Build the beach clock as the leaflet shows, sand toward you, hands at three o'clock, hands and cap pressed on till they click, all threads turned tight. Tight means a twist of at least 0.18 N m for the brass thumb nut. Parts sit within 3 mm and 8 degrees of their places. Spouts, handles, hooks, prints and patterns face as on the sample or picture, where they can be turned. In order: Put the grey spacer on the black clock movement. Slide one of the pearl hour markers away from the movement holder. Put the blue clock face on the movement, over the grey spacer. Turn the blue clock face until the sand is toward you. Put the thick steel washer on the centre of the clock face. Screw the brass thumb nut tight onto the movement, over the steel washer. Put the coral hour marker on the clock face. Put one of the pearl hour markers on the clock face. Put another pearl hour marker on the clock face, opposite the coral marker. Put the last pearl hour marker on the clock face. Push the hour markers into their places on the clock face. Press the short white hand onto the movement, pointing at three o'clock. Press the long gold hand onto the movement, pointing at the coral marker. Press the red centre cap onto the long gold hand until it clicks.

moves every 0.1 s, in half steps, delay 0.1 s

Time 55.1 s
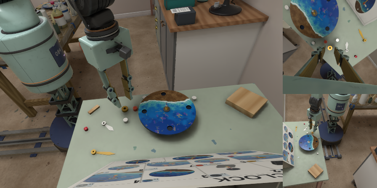C546 R469610353502600497424500435042e434415382

hold
hold
R498500501
hold
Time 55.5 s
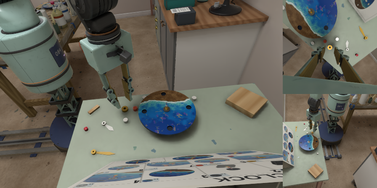C546 R468611353500600500422500438042e435417380

R500502500
R500508500
R500516500
R500528500
R500538500
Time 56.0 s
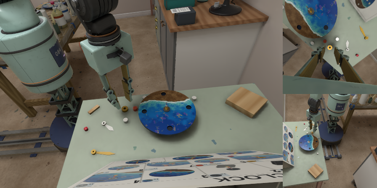C546 R468613353500600500422500438042e436418380

R500542500
R500536500
R500524500
R500514500
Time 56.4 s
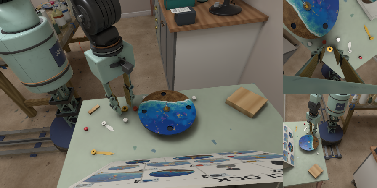C546 R468621353500600500422500438042e440424376

hold
R500502500
hold
R500500500500500500460
R500500500500500500460
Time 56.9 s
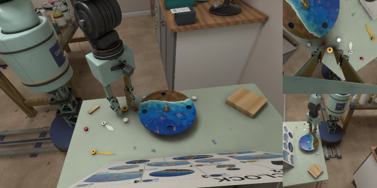C546 R468622353500600500422500438042e440425376

R500500500500500500460
R500500500500500500465
hold
hold
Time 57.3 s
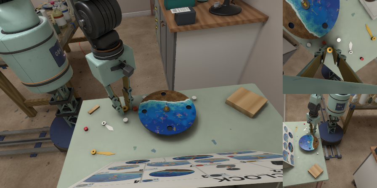C546 R468622353500600500422500438026e440425376

hold
hold
R500494500
R500486500
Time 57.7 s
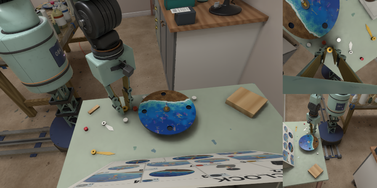C546 R468622353500600500422500438025e440425376

R502474499
R506462499
R516448495500500500500
R529438490
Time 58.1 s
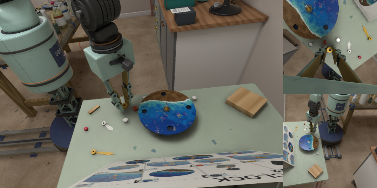C546 R469616353500600500422500438025e438421378

R550436482499498498500
R568440478499496498500
R581450473499496498500
R589458470499496498500
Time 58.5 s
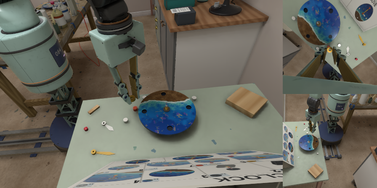C546 R480603349501600499423500436025e435415384

R594470467499496498500
R593482468499496498500
R583494472499496498500
R566504477
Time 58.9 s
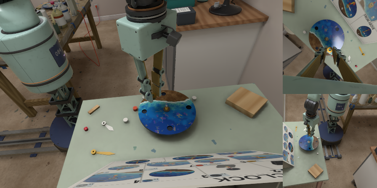C546 R499597343499600500425499434025e440418385

R545510485498498497500
R525512492499498498500
R511508496
hold
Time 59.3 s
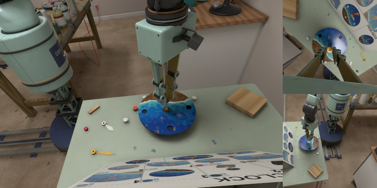C546 R507599340499600500426499433025e445424384

R500500500
hold
hold
hold
R500504500
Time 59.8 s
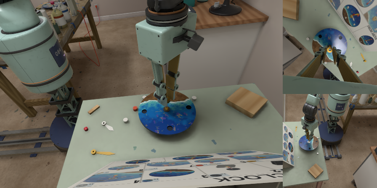C546 R507599340500600499426500433025e446424384

R500508500502500499500
R502514499
R500522500
R500528500
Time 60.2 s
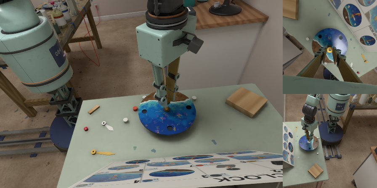C546 R508601340500600500426500433025e446425383

R500530500
R500524500
R500516500
R500508500
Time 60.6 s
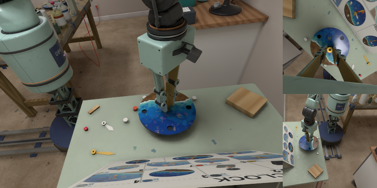C546 R508607340500600500426500433025e448429382

hold
hold
hold
R500502500
R500506500
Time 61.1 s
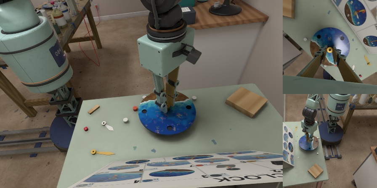C546 R508607340500600500426500433025e449429381

R500506500
R500506500500504500500
R500502500500518500500
R500502500500536500500
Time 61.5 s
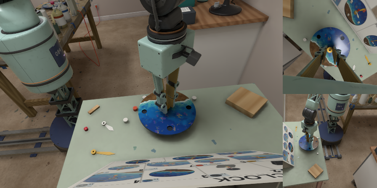C546 R508609340500600500424500435025e449430381

R500502500500560500500
R500502500500576500500
R500502500500584500500
R500502500500586500500
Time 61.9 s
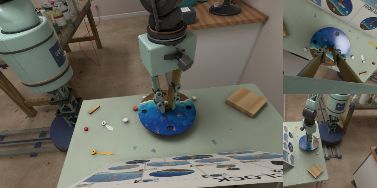C546 R508609340500600500403500475025e449430381

R500502500500586500500
R500502500500584500500
R501502502500584500500
R501502502500586500500
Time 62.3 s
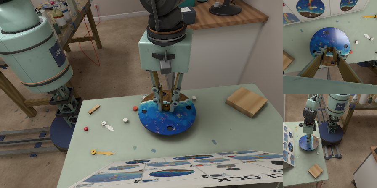C546 R507609340500600500407500536025e449430381

R500502500502586499500
R500502500502586499500
R500502500500584500500
R501502502500584500500
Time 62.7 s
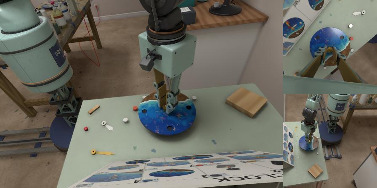C546 R507609340500600500445500584025e449430381

R500502500502586499500
R502502499502586499500
R502502499500584500500
R500502500500584500500
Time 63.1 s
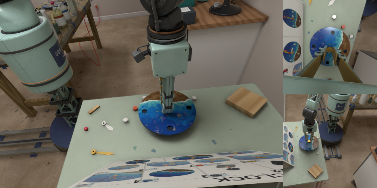C546 R507609340500600500504500600025e449430381

R500502500500586500500
R502502499502586499500
R502502499500584500500
R502502499500584500500
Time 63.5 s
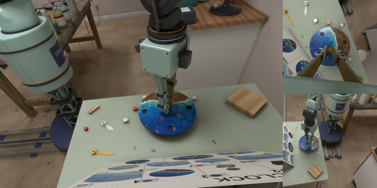C546 R507609340500600500562500579025e449430381

R500502500499586498500
R500502500501586497500
R501502497502586499500
R501502497500586500500
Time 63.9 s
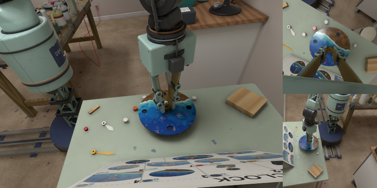C546 R507609340500600500596500528025e449430381

R502502499500584500500
R500502500499584498500
R500502500502584499500
R499502498502586499500
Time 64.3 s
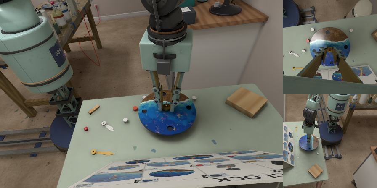C546 R508609340500600500595500467025e449430381

R499502498500586500500
R500502500500586500500
R500502500500584500500
R500502500500584500500
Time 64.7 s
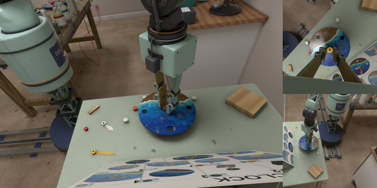C546 R508609340500600500558500418025e449430381

R500502500499586498500
R500502500499586498500
R500502500500586500500
R500502500500578500500
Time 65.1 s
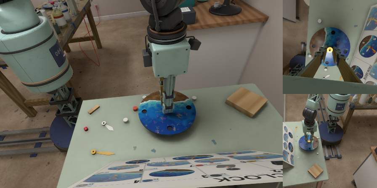C546 R508609340500600500507500400025e449430381

R500502500500564500500
R500502500499544498500
R500502500500522500500
hold
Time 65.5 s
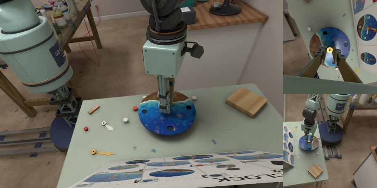C546 R508609340500600500459500409025e449430381

hold
R500502500500498500511
hold
hold
hold
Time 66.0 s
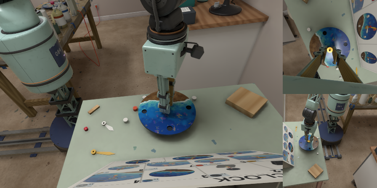C546 R508609340500600500459500409026e449430381

hold
R500498500499486498500
R500500500499468498500
R500500500500444500500
